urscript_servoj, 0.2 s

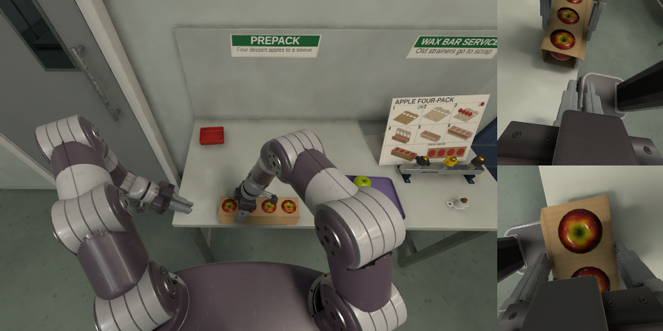R joints -24 33 53 74 56 22 -118, 402 39 57, -1 33 -94, 100 -1 -1, 94. L joints 31 54 12 102 -133 -58 19, 369 213 122, -7 -77 -64, -100 2 10, 13. Torso joints 796. Base. Head 0 53. Camera 16 2 843, 60 0 -80, 0 -100 0
servoj([-0.4183, 0.5780, 0.9214, 1.2832, 0.9750, 0.3824, -2.0547]) # right
rq_move(0) # right
servoj([0.5394, 0.9466, 0.2121, 1.7760, -2.3227, -1.0095, 0.3231]) # left
rq_move(221) # left
set_torso([0.796])
set_base([0.000, 0.000, 0.0000])
set_head([0.0010, 0.9289])

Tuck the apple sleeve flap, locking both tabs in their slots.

servoj([-0.4192, 0.5806, 0.9277, 1.2758, 0.9825, 0.3766, -2.0626]) # right
servoj([0.5389, 0.9460, 0.2085, 1.7738, -2.3290, -1.0181, 0.3301]) # left
set_head([0.0003, 0.9259])
